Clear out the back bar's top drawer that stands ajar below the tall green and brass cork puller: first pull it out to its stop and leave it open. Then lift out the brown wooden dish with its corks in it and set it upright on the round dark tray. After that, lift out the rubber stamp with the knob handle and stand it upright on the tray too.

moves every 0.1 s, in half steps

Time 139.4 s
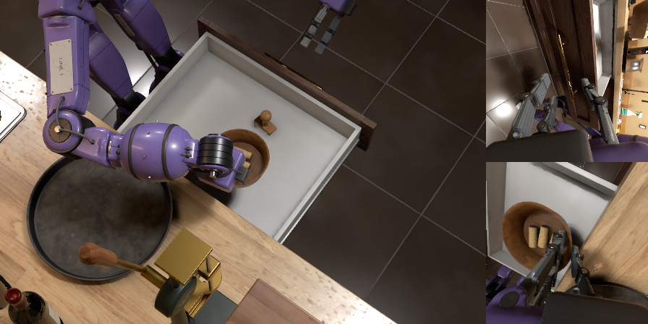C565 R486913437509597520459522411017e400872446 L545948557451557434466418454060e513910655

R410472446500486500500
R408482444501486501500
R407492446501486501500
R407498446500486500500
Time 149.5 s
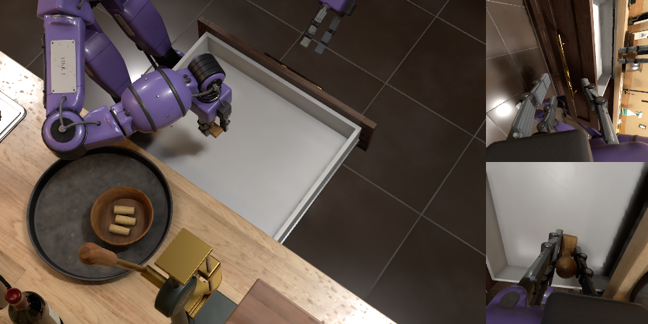C565 R475928481501600500434501424029e400873446 L545948557451557434466418454060e513910655

R417448453500494503500
R417452453
R413456452501496501500
R410464452501494501500
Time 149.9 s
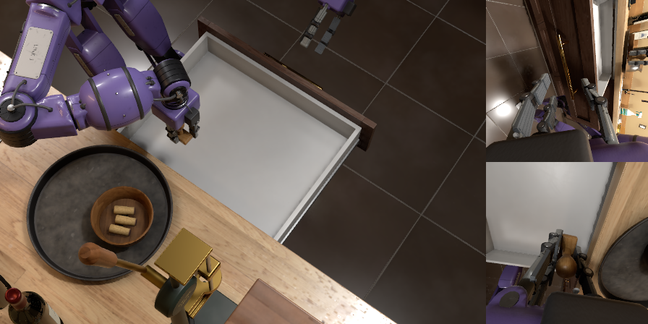C565 R456918471501600500437500422029e378855446 L545948557451557434466418454060e513910655

R408472450501494501500
R407478449501494501500
R408486447500494500500
R408494447500494500500e459348578
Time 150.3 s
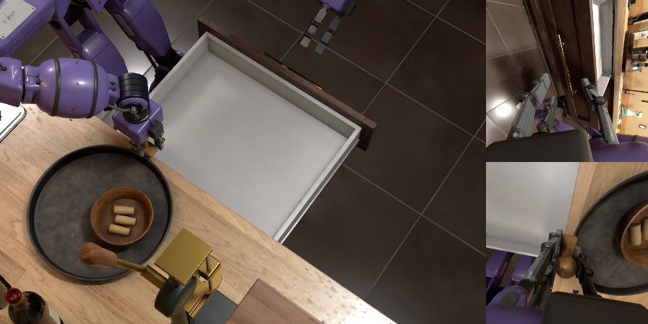C565 R435914460500600500441500419029e359822458 L545948557451557434466418454060e513910655

R405498447500494500500
R405498444499494501500
R404500446499494501500
R405500447500494500500
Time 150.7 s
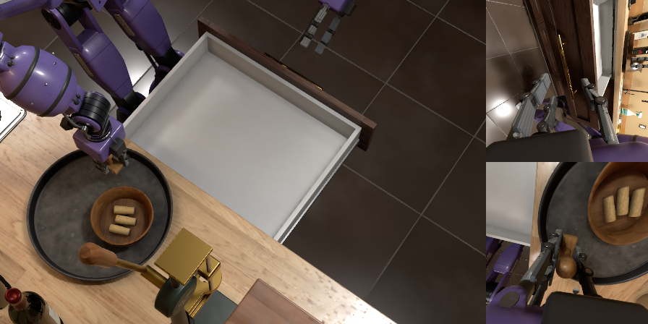C565 R414914449501600500445501416029e355800473 L545948557451557434466418454060e513910655

R405504447500494500500
R411508450499494501500
R434516464
R460522480
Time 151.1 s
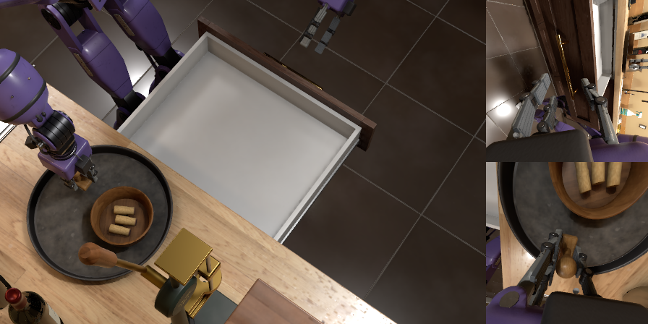C565 R398917440501600500448501415029e352796480 L545948557451557434466418454060e513910655

R483516491499498501500
hold
R500500500
hold
R500502500
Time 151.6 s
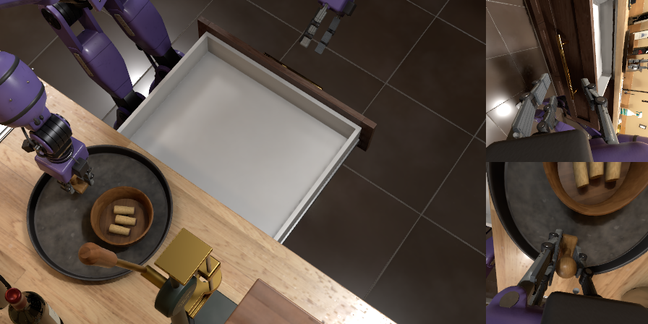C565 R396918439500600500448500414029e352797479 L545948557451557434466418454060e513910655

R500510500
R501520501
R501526501
R500526500
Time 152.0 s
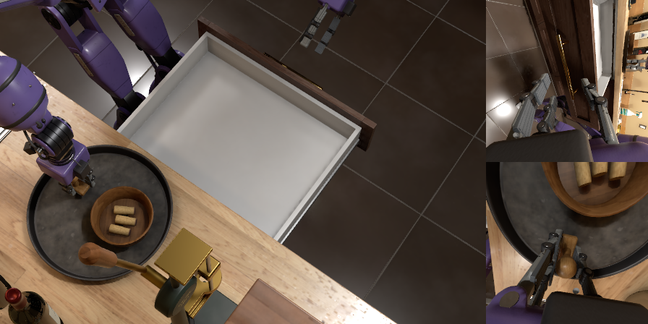C565 R396922439500600500448500414029e352799477 L545948557451557434466418454060e513910655

R501520499
R500512497
R500506500
R499504501500500500527
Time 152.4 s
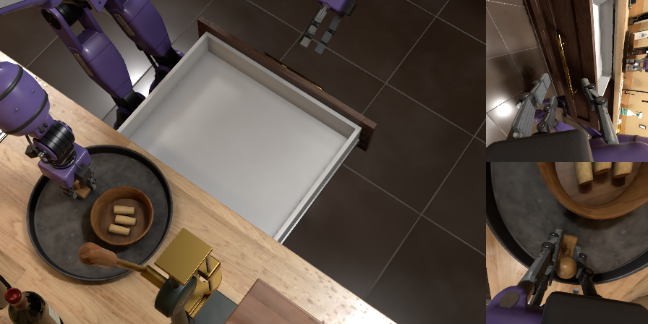C565 R396926439500600500448500414029e353800475 L545948557451557434466418454060e513910655

hold
R500502500
hold
hold
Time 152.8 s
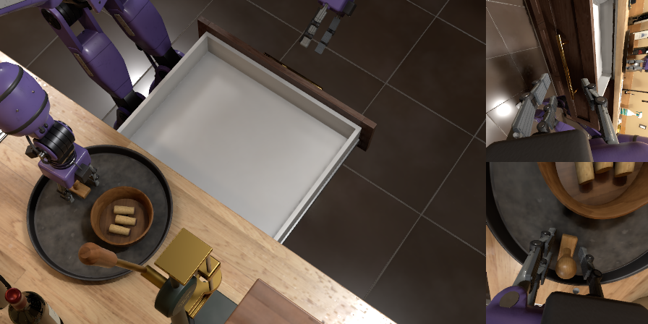C565 R396926439500600500448500414056e353801474 L545948557451557434466418454060e513910655

hold
hold
hold
R500484500
R500466500
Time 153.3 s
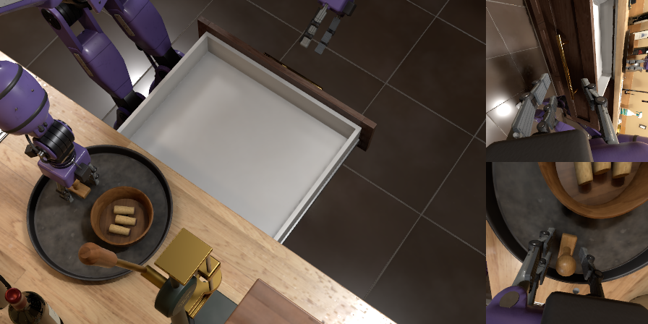C565 R396924439500600500448500414056e353800475 L545948557451557434466418454060e513910655

R501442501
R501424501500500500540
R503414503501500501540
R506414509501500501540
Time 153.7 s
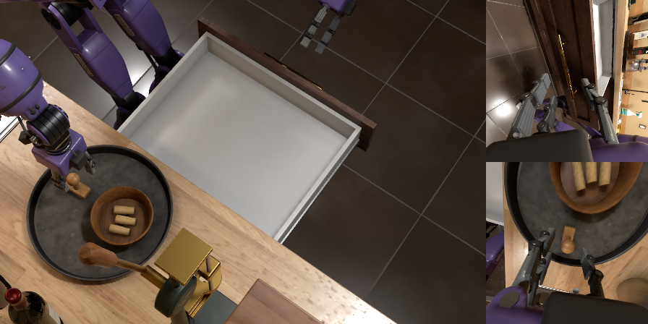C565 R397907440500600500448500414056e351793484 L545948557451557434466418454060e513910655

R517424523500500500540e480478545
R525438537501500499540e470496535
R525456534501500499540e469510520
R518472524501500501537e475516508
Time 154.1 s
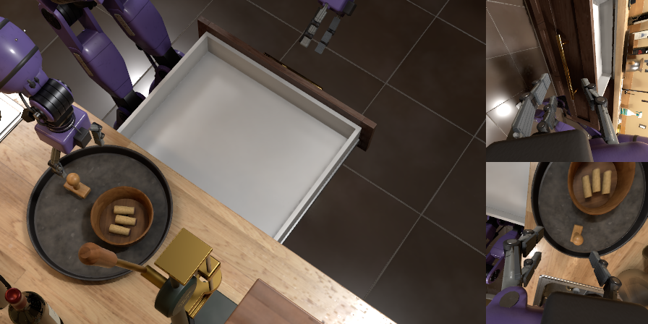C565 R401894446500600499448499414102e345790493 L545948557451557434466418454060e513910655

R510488513e487512501
hold
hold
hold
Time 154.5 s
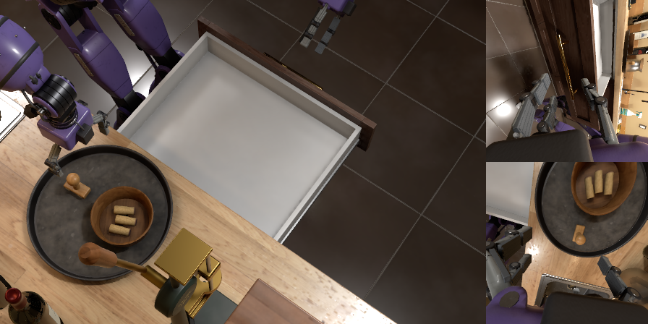C565 R402893447500600500449500414128e343792493 L545948557451557434466418454060e513910655

hold
hold
hold
hold
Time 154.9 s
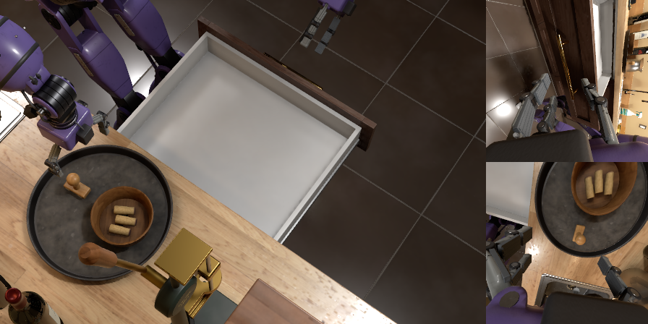C565 R402893447500600500449500414128e343792493 L545948557451557434466418454060e513910655

hold
hold
hold
hold
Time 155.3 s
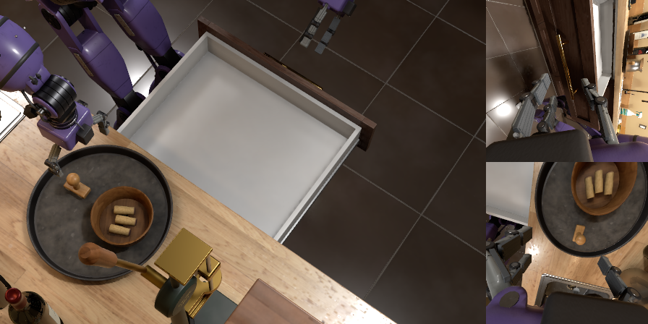C565 R402893447500600500449500414128e343792493 L545948557451557434466418454060e513910655

done
